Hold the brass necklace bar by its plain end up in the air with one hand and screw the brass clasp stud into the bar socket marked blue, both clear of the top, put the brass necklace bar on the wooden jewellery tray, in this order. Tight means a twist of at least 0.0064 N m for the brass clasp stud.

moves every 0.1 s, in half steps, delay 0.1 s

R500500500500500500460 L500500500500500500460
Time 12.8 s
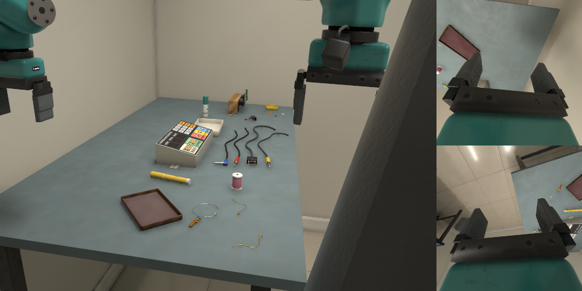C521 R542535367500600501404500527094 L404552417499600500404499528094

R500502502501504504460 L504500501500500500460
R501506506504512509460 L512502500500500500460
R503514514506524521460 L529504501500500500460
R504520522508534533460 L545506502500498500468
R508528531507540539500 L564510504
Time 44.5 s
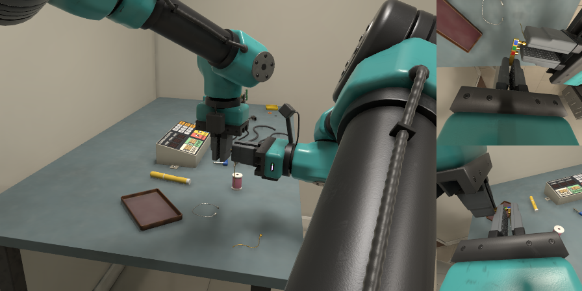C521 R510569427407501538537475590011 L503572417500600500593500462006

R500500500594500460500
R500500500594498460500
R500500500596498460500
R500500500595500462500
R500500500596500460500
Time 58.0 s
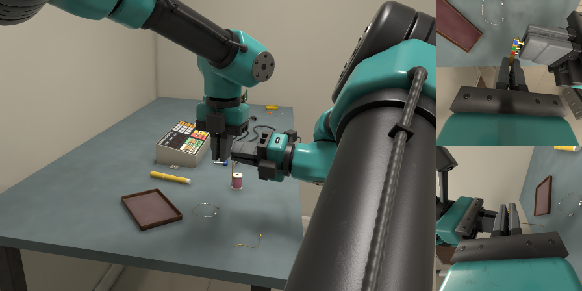C521 R510569427407500537507598518005 L503572417500600500593500462006

R500500500424500530500
R500500500449500520507
R500500500489500504500
R500500500526500489500
R500500500562500474500
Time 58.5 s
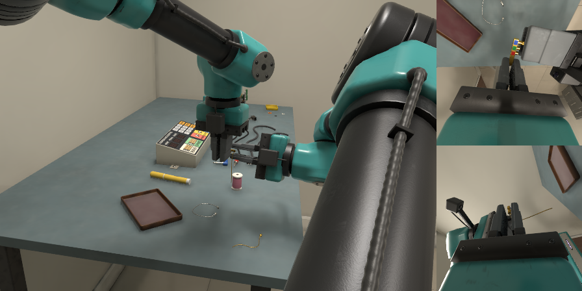C521 R510569427407501537491597476012 L503572417500600500593500462006

R500500500587500463500
R500500500595500462500
R500500500597500462500
R502500500596500460500
R502500500598500459500
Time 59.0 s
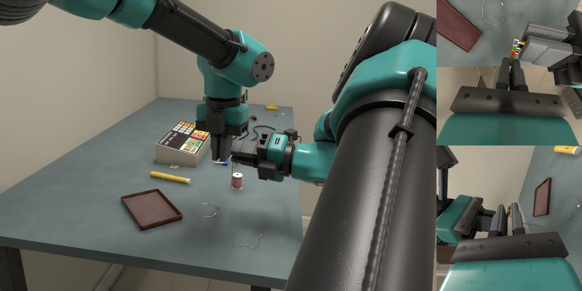C521 R510569427407501537523581555012 L503572417500600500593500462006

R500500500594500460500
R498500500596500460500
R500498500596498460500
R500500500594498460500
R500500500597500462500
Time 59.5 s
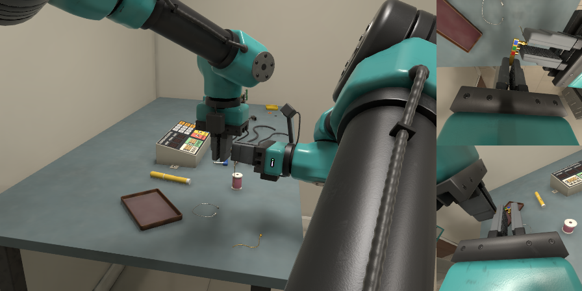C521 R510569427407501538538495593012 L503571417500600500593500462006

R500500500597500462500
R500502500596500460500
R500500500596498460500
R500500500596498460500
R500500500596500460500
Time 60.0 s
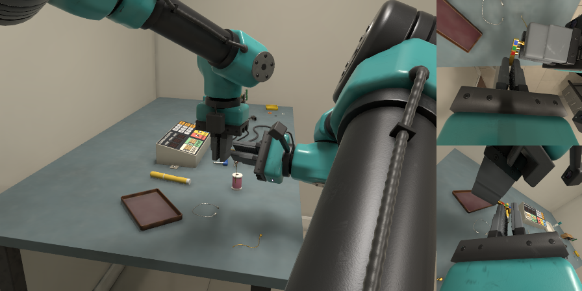C521 R510569427407500538518413546012 L503572417500600500593500462006

R500500500595500462500
R500500500594500460500
R500500500589500463500
R500498500574500470500
R500500500547500481495
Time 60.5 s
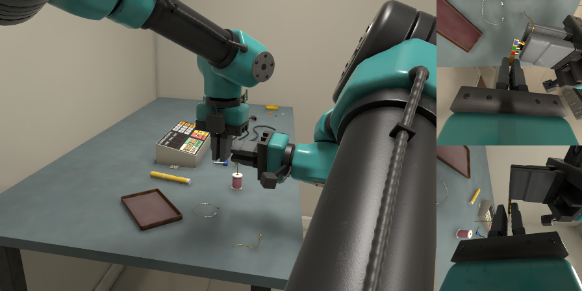C521 R510569427407500538484409462012 L503572417500600500593500462006

R500500500507500497500
R500500500468500512500
R500500500434500527500
R500500500413500537500
R500500500408500540500
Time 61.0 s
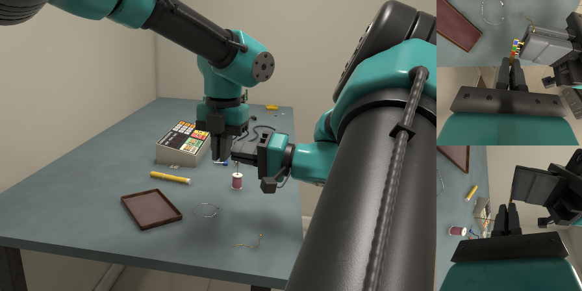C521 R510569427407500538493402483004 L503571417500600500593500462006

R500500500406500540500
R500500500404500540500
R500500500402500541500
R500500500403500538500
R500500500405500538500
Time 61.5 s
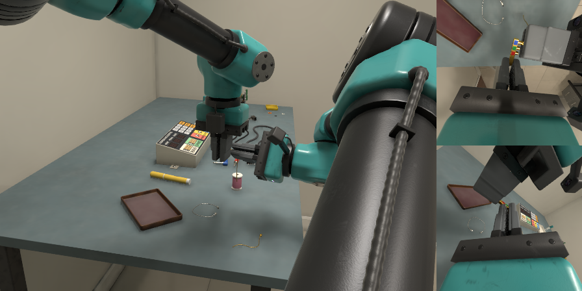C521 R510569427407501538527431567004 L503572417500600500593500462006

R500500500404502540500
R500500500404502540500
R500500500406500540500
R500500500404500540500
R500500500404500540500
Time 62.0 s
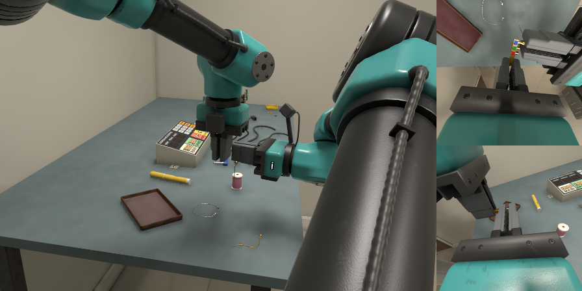C521 R510569427407501537537522590005 L503572417500600500593500462006

R500500500405500538500
R500500500403500538500
R500500500404502540500
R500500500404502540500
R502500500404500540500
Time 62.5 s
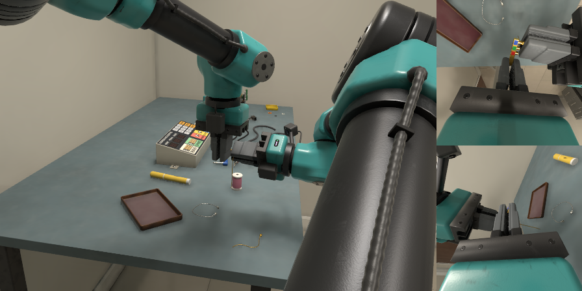C521 R510569427407501537513594532005 L503572417500600500593500462006

R500500500413500537500
R500500500430500529500
R500500500453500519500
R500500500475500509500
hold
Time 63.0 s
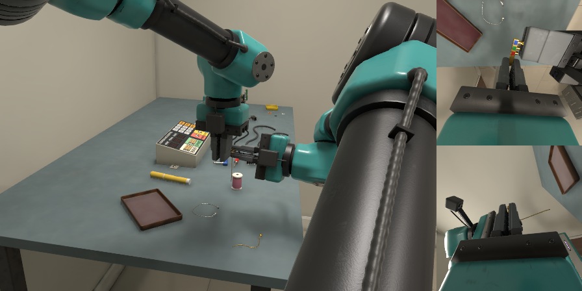C521 R510569427407500537488594468005 L503572417500600500593500462006

hold
hold
hold
hold
hold
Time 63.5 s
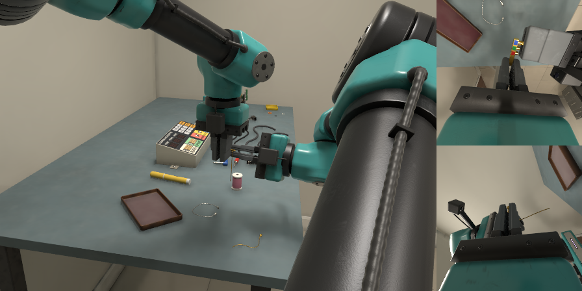C521 R510569427407501537487594467005 L503572417500600500593500462006

R500500500515500493507
R500500500534500486500
R500500500561500476500
R500500500583500466500
R502500500594500460500
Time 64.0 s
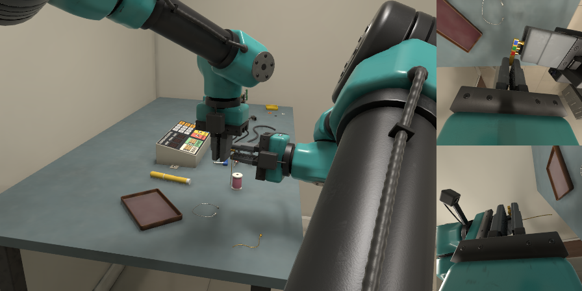C521 R510569427407500537501600501012 L503572417500600500593500462006

R500500500598498459500
R500500500596498460500
R500500500595500462500
R500500500595500462500
R500502500594500460500
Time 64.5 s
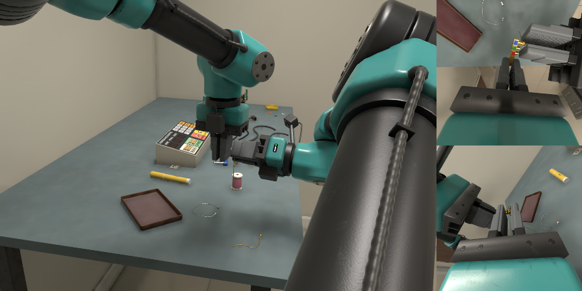C521 R510569427407501537532553578012 L503572417500600500593500462006

R500500500596500460500
R500500500595500462500
R500500500595498462500
R500500500596498460500
R500500500596500460500
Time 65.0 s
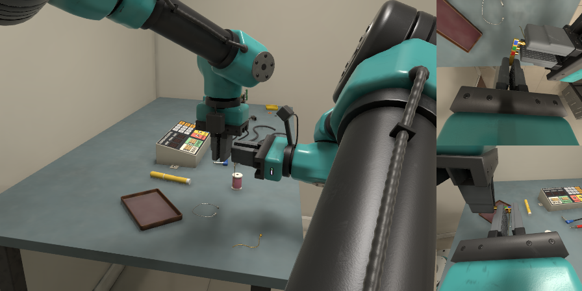C521 R510569427407501538534459585012 L503572417500600500593500462006

R500500500596500460500
R500500500594500460500
R500498500595500462500
R500498500597498462500
R500502500596500460500
